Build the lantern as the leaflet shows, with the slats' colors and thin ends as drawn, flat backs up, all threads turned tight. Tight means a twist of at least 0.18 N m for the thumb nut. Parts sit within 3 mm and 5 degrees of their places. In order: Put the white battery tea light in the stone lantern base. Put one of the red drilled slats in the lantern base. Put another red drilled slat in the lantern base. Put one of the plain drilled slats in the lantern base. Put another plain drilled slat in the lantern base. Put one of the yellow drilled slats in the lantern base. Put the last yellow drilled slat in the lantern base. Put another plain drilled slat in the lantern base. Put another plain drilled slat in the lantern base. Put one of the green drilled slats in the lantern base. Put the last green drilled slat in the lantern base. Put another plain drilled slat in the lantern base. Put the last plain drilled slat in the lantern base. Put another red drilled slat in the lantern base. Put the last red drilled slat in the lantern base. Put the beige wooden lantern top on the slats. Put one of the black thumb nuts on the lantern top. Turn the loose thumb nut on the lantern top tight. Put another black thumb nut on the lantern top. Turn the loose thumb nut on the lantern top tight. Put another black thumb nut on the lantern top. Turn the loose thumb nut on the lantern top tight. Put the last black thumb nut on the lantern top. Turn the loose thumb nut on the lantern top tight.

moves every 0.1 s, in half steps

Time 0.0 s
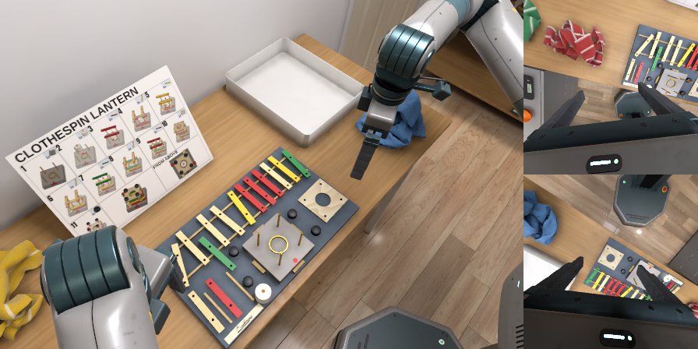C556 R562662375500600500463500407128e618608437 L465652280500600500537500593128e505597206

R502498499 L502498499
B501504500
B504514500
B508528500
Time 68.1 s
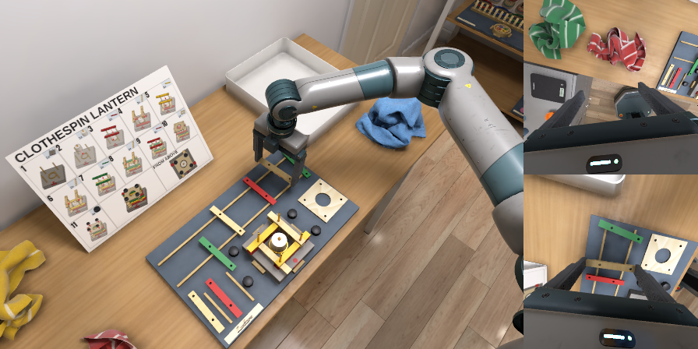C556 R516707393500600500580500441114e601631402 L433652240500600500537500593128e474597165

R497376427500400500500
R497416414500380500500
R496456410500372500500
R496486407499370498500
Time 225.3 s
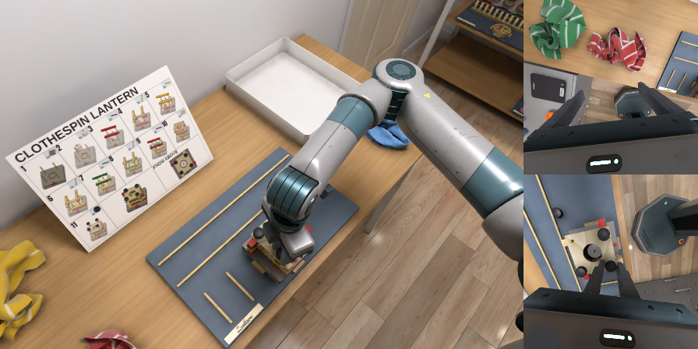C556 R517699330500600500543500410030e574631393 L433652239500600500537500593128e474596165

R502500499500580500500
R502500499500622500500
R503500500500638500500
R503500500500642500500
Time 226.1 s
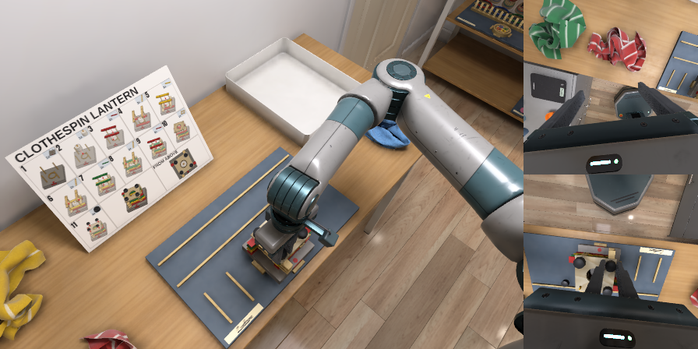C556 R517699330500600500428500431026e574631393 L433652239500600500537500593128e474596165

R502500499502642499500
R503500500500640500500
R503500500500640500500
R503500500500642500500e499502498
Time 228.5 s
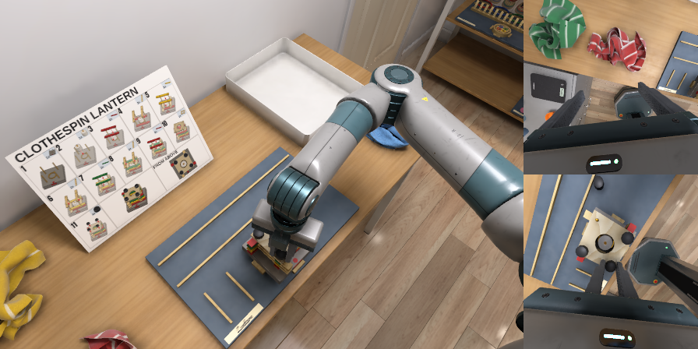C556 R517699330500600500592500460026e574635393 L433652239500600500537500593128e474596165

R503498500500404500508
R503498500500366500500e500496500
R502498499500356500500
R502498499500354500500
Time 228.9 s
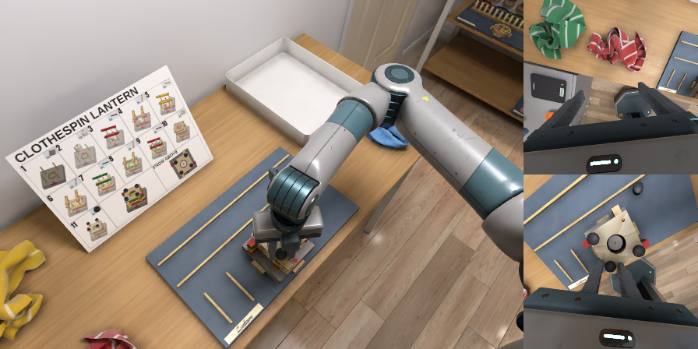C556 R517699330500600500599500512034e574634393 L433652239500600500537500593128e474595165

R503500497500354500500
R503500497500354500500e497496500
R502498499500354500500
R502498499500352500500
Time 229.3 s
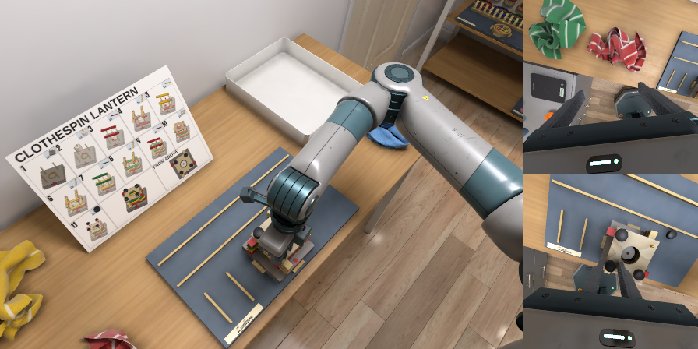C556 R517699330500600500547500588034e574633393 L433652239500600500537500593128e474596165

R502496499500352500500
R502498499498352501500e499496498
R502498499498354501500
R502498499500354500500
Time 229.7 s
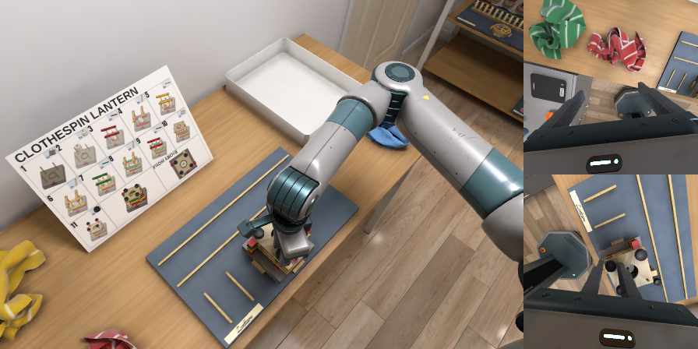C556 R517699330500600500473500596034e574633393 L433652239500600500537500593128e474596165

R503498500500354500500
R502498499500354500500e495498497
R502498499500354500500
R502498499500352500500
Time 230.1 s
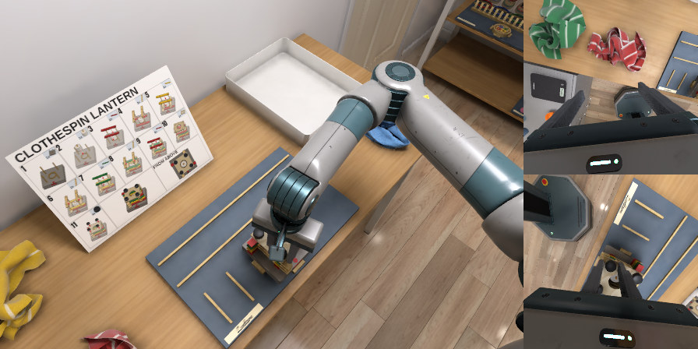C556 R517699330500600500406500533034e574632393 L433652239500600500537500593128e474596165

R502498499500352500500e496496498
R502498499500352500500
R502498499500354500500
R502498499500354500500e496494498
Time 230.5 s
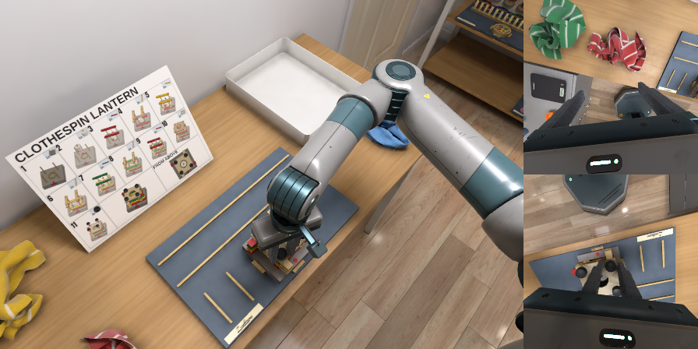C556 R517699330500600500414500450034e574632393 L433652239500600500537500593128e474596165

R503498500500354500500
R503498500500354500500
R502498499500354500500
R502498499500354500500e495496497
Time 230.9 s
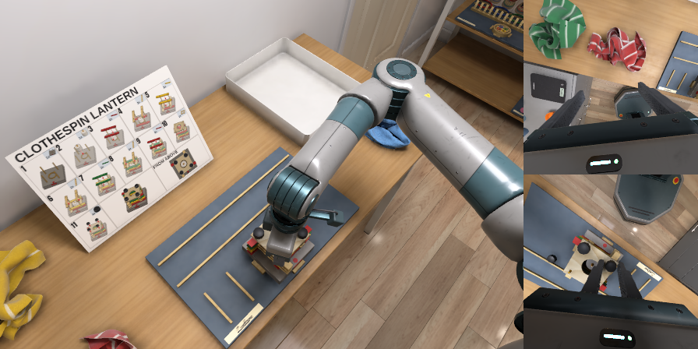C556 R517699330500600500481500402034e574631393 L433652239500600500537500593128e474596165

R502500499500360500500
R502500499500392500500
R503500497500440500466
R502498499500516500500
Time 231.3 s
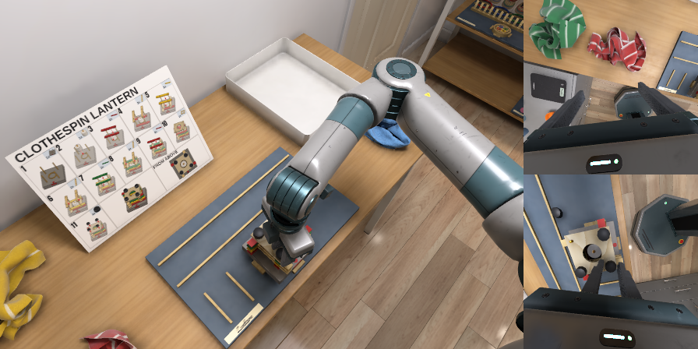C556 R517699330500600500546500411027e574631393 L433652239500600500537500593128e474596165

R502498499500580500500
R502498499500624500500
R502498499500640500500e500500500
R502498499500644500500
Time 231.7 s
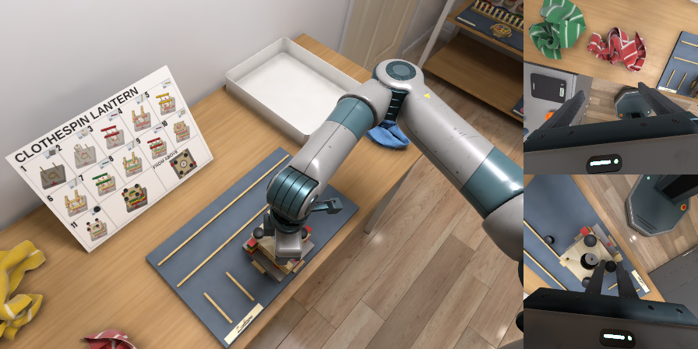C556 R517699330500600500491500400026e574632393 L433652239500600500537500593128e474596165

R502498499502644499500
R503498500502642499500
R503498500502642499500e497504500
R503498500502644499500
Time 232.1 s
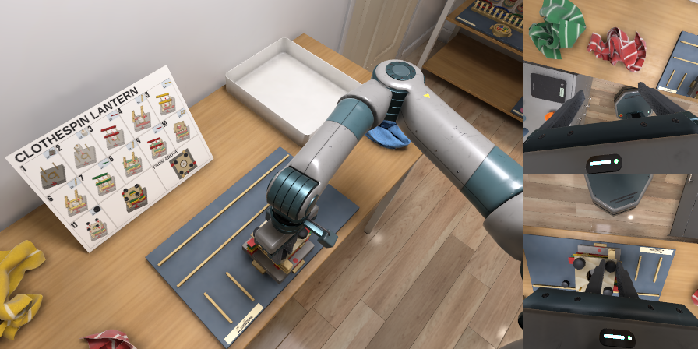C556 R517699330500600499420500440026e574632393 L433652239500600500537500593128e474595165

R503498500502644499500
R503498500502644499500e496504498
R503498500502644499500
R503498500502644499500
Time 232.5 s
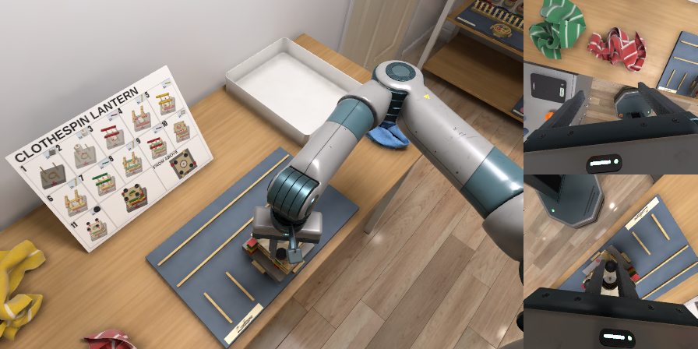C556 R517699330500600500400500509026e574633393 L433652239500600500537500593128e474595165

R503498500502644499500e496502498
R503498500502644499500
R503498500500640500500
R503498500500620500500e495502497
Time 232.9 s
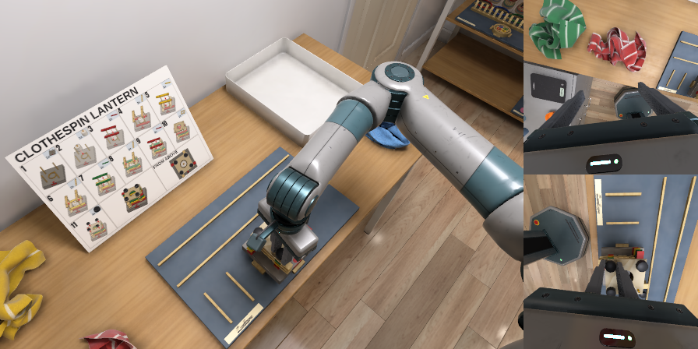C556 R517699330500600500449500586026e574633393 L433652239500600500537500593128e474595165

R503498500500596500500
R503498500500580500500
R502498499500574500500
R502498499500572500500
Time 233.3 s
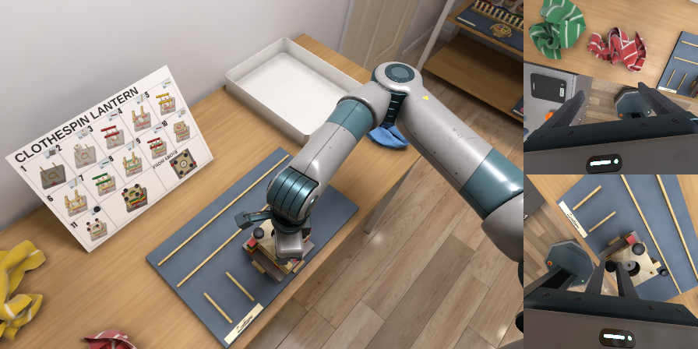C556 R517699330500600500499500600026e574633393 L433652239500600500537500593128e474596165

R502498499500570500500
R503498500500570500500e500498500
R503498500500570500500
R503498500500572500500
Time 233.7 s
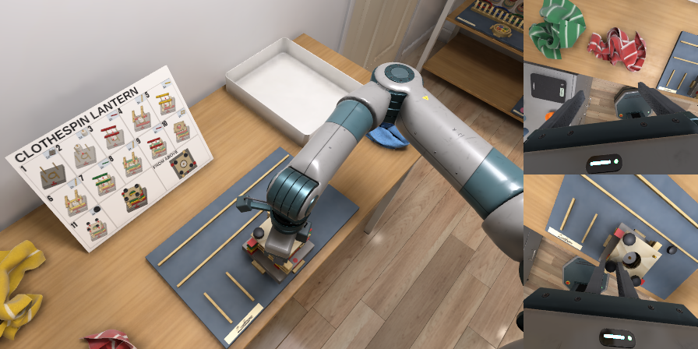C556 R517699330500600500539500592026e574633393 L433652239500600500537500593128e474595165

R503498500500570500500
R502498499500558500500
R502498499500542500500
R502498499500530500500
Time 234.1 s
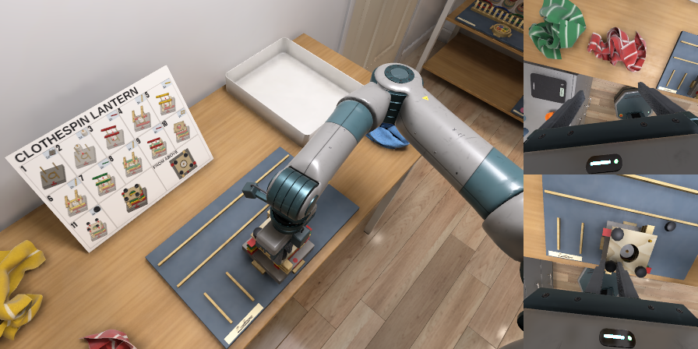C556 R517699330500600500568500573027e574634393 L433652239500600500537500593128e474595165

R502498499500490500500
hold
hold
hold
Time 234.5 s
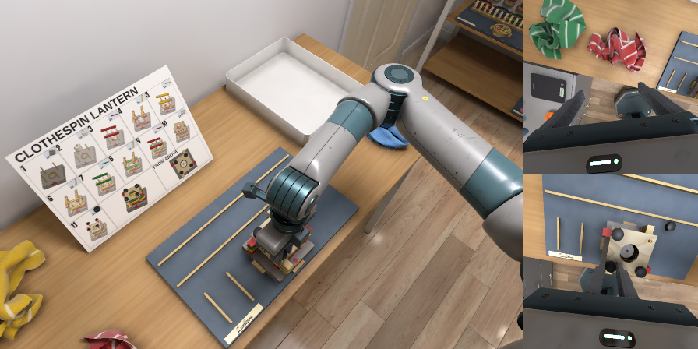C556 R517699330500600500566500575026e574634393 L433652239500600500537500593128e474595165

hold
R503498500500508500500
R503498500500518500500
R503498500500528500500
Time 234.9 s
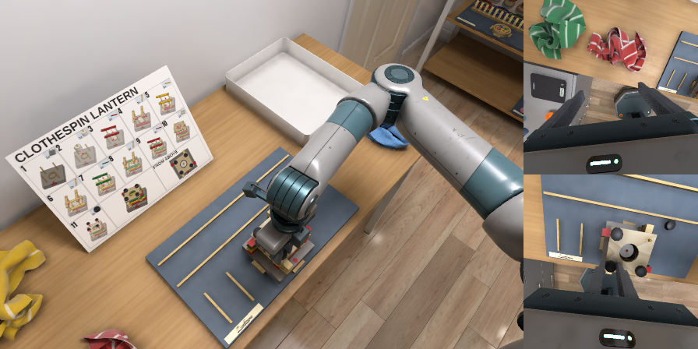C556 R517699330500600500569500572026e574634393 L433652239500600500537500593128e474595165

R503498500500530500500
hold
hold
hold
hold
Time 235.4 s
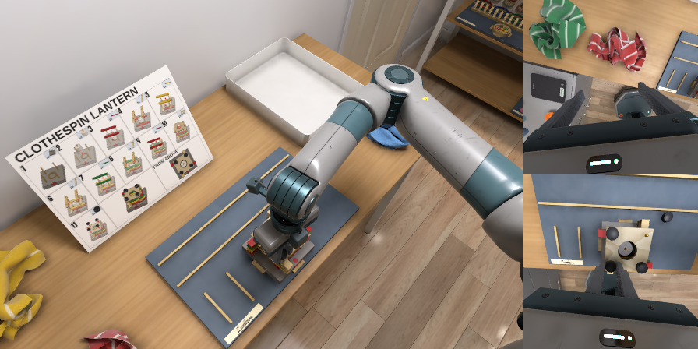C556 R517699330500600499577500564026e574635393 L433652239500600500537500593128e474595165

R502498499500512500500
R502498499500520500500
R502498499502526499500
R502498499502526499500
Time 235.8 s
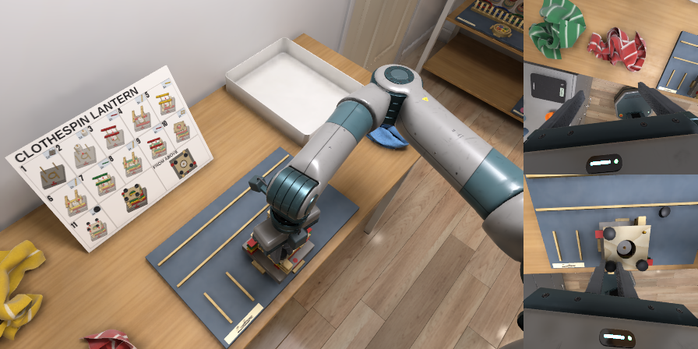C556 R517699330500600499582500558026e574635393 L433652239500600500537500593128e474595165

R503498500501520502500
hold
hold
R503498500500502500500
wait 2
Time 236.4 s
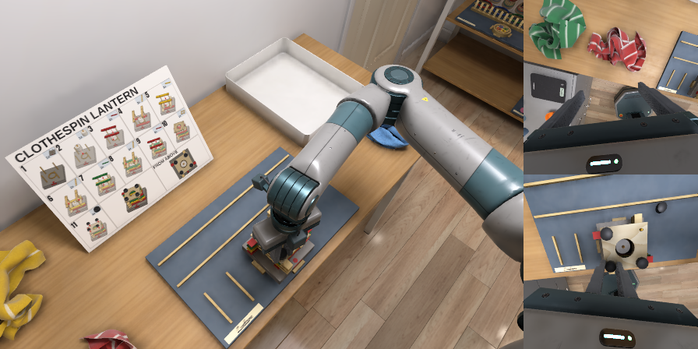C556 R517699330500600500586500551025e574635393 L433652239500600500537500593128e474595165

R502498499500510500500
R502498499500518500500
R502498499500526500500
R503498500500526500500
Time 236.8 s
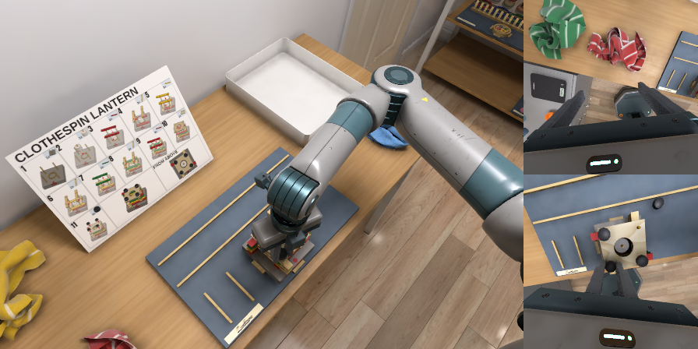C556 R517699330500600500590500543025e574635393 L433652239500600500537500593128e474595165

R503498500500520500500
hold
hold
hold
